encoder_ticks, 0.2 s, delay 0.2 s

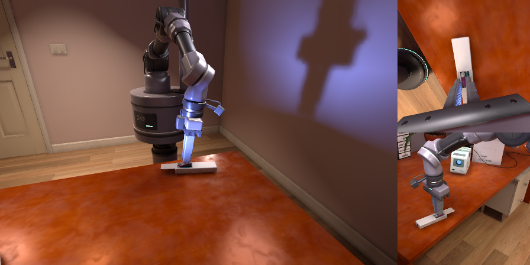R joints -48 58 68 -27 65 89, 447 406 797, 8 -11 -99, 80 60 0, 13. Torso joints 63. Camera 963 692 1126, -84 -39 -38, -43 90 1
1505,2711,2823,1738,2788,3061,13,63

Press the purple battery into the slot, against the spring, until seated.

1521,2666,2898,1804,2683,2757,13,63
